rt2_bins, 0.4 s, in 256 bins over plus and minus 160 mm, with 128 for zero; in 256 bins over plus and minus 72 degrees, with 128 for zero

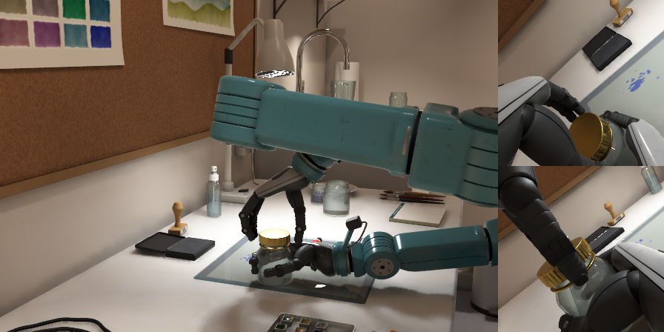R 574 299 37, -8 97 -21, 100 9 0, 34, tips 15 21 123, 21 72 123, 4 68 124. L 577 271 98, 0 0 -100, -66 -75 0, 71, tips 15 -4 124, 21 -90 126, 4 -90 125. Camera -363 756 424, 89 -41 -18, -41 -91 1

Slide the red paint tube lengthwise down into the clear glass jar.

0 128 128 128 128 128 128 205 128 128 128 128 128 128 128 128 128 128 127 128 127 127 47 67 128 128 128 128 128 128 128 128 128
